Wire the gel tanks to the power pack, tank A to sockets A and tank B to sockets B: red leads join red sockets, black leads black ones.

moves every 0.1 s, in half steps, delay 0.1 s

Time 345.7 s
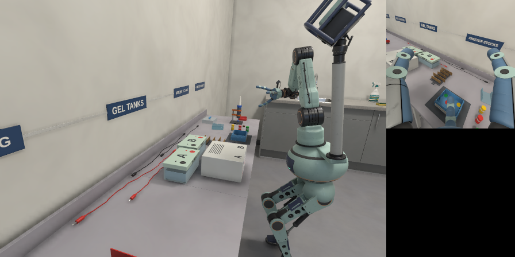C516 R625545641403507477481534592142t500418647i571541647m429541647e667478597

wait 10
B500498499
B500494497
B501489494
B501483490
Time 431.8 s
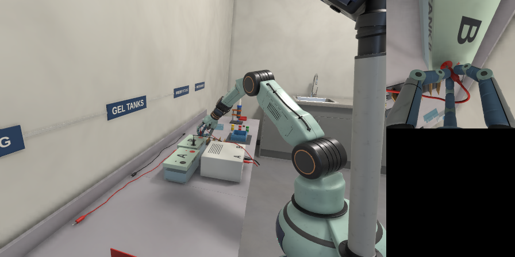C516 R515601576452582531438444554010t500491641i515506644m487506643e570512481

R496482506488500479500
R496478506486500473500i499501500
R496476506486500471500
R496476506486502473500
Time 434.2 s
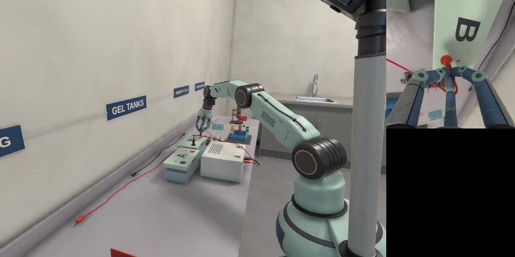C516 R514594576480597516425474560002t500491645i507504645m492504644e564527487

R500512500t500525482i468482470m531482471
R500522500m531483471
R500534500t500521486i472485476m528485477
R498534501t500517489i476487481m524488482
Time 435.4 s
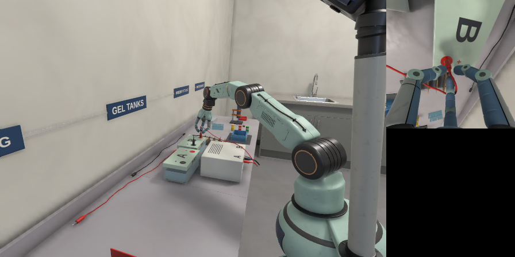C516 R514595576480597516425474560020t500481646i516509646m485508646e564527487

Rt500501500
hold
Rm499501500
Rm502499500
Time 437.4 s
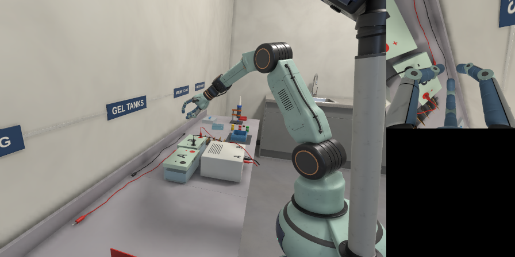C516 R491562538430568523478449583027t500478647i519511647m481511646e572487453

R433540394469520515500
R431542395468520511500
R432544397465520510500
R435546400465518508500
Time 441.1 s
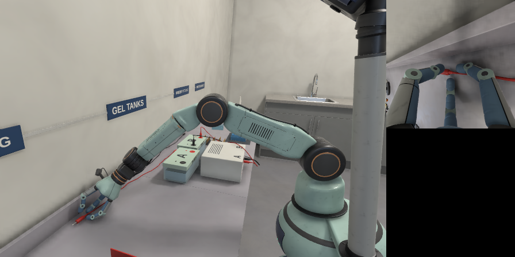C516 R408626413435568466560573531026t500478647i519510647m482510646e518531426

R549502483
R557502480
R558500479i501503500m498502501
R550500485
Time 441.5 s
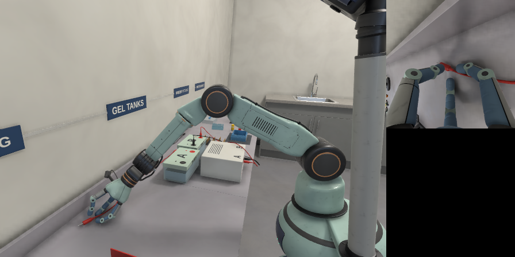C516 R419626409435568467560573531026t500478647i519510646m482510646e521523425

R536498489
R521486495
R511470500500496500500
R503454503503488503500i500499501m500500499
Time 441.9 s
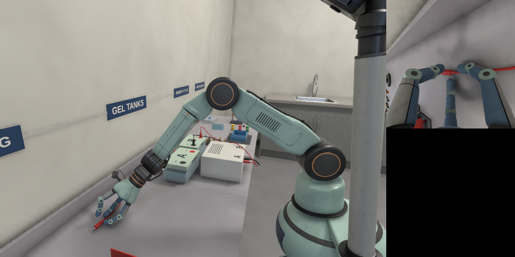C516 R426623408435568466560573532029t500478647i519512646m480512647e526515424

R501440504506478504500i500499500
R499424509508470504500m501499500
R496430514507468502500
R488484515506470492500
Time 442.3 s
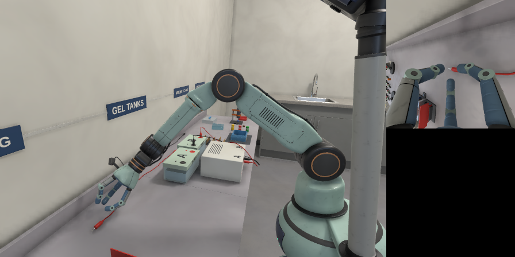C516 R426608409440568457550573547028t500478647i519511646m481511647e530509426

R482542510506474481500
R484556503506478481500
R490540497504486486500
R497520497502494493500
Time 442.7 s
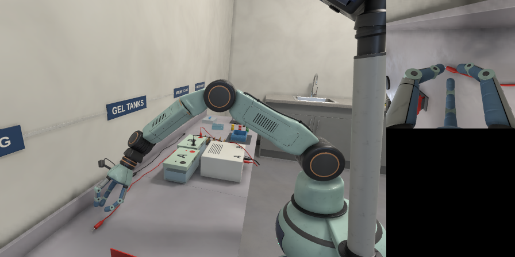C516 R424616410456576452550566557028t500478647i519511646m481511647e524519428

hold
hold
R503498501500488500500
R507498502500478500500
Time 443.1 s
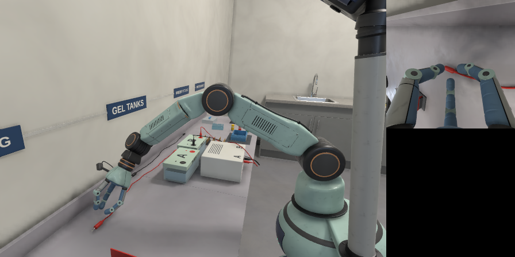C516 R424617410459577450549564559028t500478647i519511646m481511647e522523429

R507498502500474500500
R505498502500472500500
R505498502500472500500
R506498500500474500500
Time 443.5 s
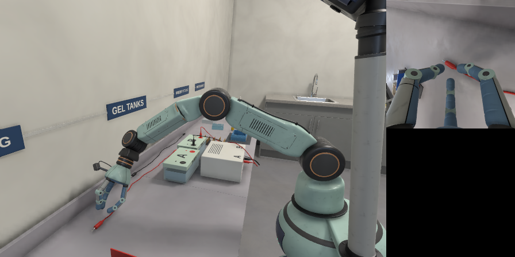C516 R425617410469577444537564567028t500478647i519511646m481511647e521526430

R504498501500484500500
hold
R500500500
hold
hold
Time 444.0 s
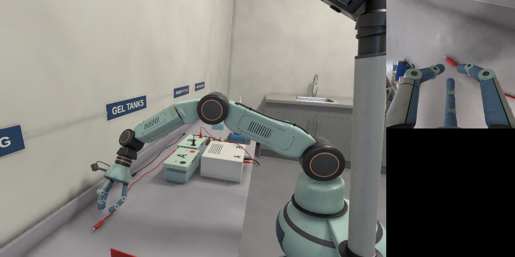C516 R426617410474577441531564571028t500478647i519511646m481511647e519530431

hold
R499500498
hold
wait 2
R493518486
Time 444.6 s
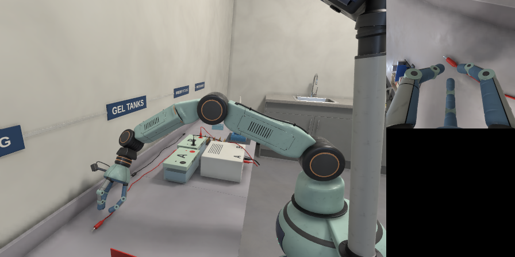C516 R426617410474577441531564570028t500478647i519511646m481511647e519530431

R487534470
R486538467
R489530474
R495522485498502501500
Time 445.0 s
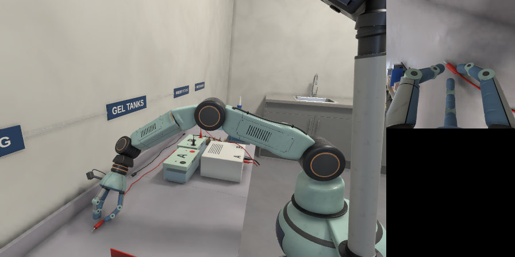C516 R424624404475577441531564571028t500478647i519511646m481511647e517536428

R498514494t500503500i497498500m503499500
R500514500t500504499i496497499m506497498
R500514500t500503500i497498500m502499500
R500512500t500504498i495498498m506498497
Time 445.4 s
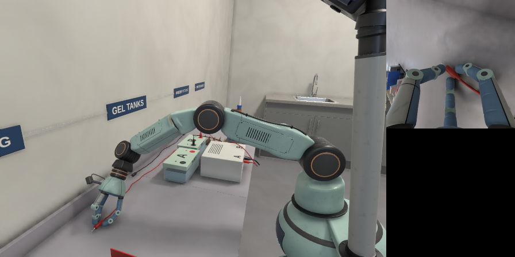C516 R423627403474576441531565570019t500481646i516507645m485507645e516538428

Rt500508496i491497496m510496495
Rt500504501i498502502m503501502
Rt500501502i503505503m497504503
Rt500497501i500503501m500503501
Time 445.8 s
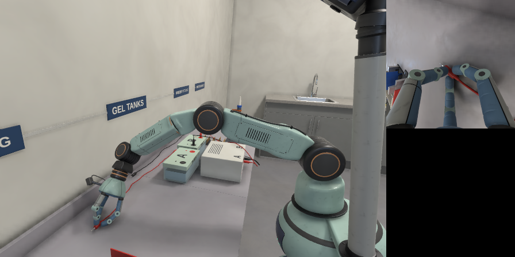C516 R423627403473576441531565570011t500486645i514505645m488505645e516538428

Rt500502497i493499496m506499496
Rt500508495i487496493m512496493
Rt500509495i487496493m513495493
R500500500t500507497
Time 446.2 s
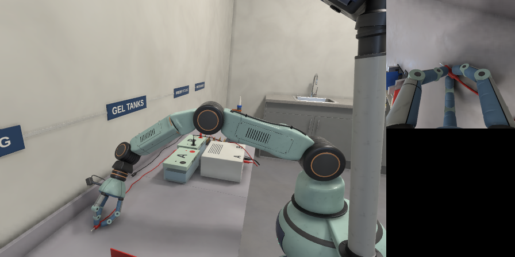C516 R423627403474576441531565570010t500487644i513504644m488504644e516538428

R500490500t500506497
R500476500t500505498
R500460500t500502499i487496494
R500454500m513496493
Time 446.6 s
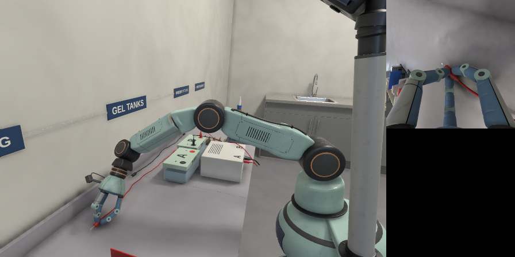C516 R423623403474576441531565570008t500490643i513504644m488504644e517535428

R500468500
Rm514497493
Ri487497493
hold
R500492500
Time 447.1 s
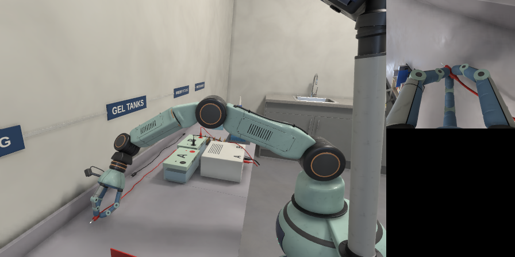C516 R423619403474576441531565570008t500490643i512504644m488504644e518533428

R500458494t500501500i487498494m513498494
R500424487i488498494
R502416482498500501500
R502426480t500501500m513498494
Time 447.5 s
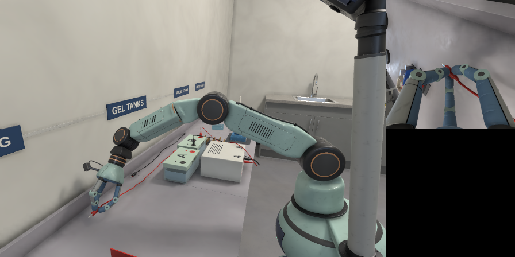C516 R423610402474576441531565570008t500489643i512504644m488504644e519528427

R500432481t500500499i488499495
R501428478498500501500t500499500m513499494
R503410467
R503396461496500501500i488499494
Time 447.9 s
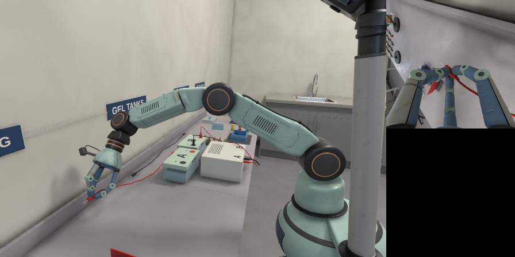C516 R424592396473575440531566569008t500489643i513505644m488504644e524517424

R504406463
R504426469496498501500
R503434473
R503432471498500501500
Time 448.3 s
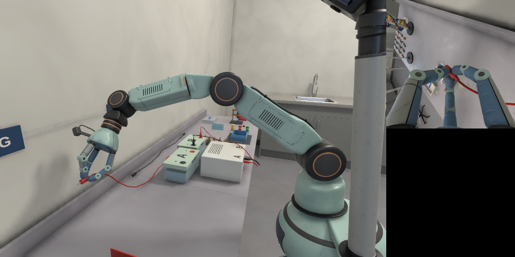C516 R425572389473574438530568567009t500489643i513505644m488505644e528511420

R506414462496500501500
R510398456t500499501i487499494
R511408460496500501500
R510428467
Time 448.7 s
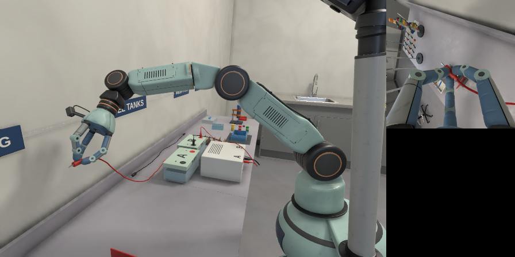C516 R426555381472572437529569566009t500489643i513505644m488505644e531507418

R507436472
R509432471498500501500
R515414463496500501500
R523400456496500501500
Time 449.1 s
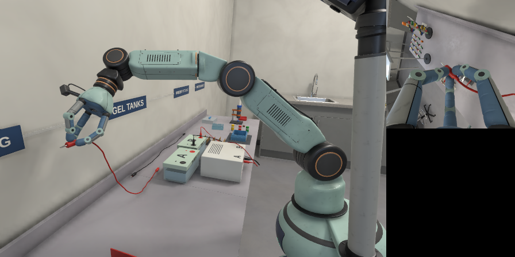C516 R428540375472571436529570565009t500488644i512505644m488505644e533504415

R525410462
R524430470498500501500m514499493
R521438476496500501500
R526436476
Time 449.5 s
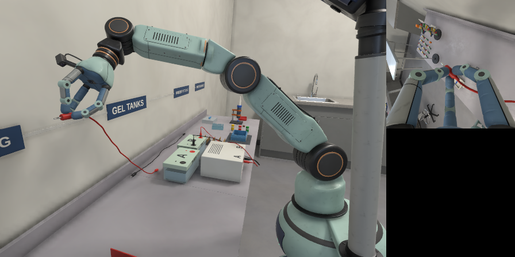C516 R433521366471570435528571564009t500488644i512505644m488505644e535502411

R544422476495506498500
R569412478494512494500
R598422495490512491500
R618444516490510489500
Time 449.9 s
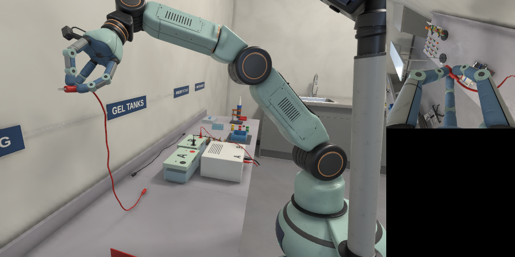C516 R445502361469568433534574559009t500488644i512505644m488505644e550489411

R619476536488508485500t500499501
R611504550490504482500
R586522550491500482500i487498493
R562528544495498485500
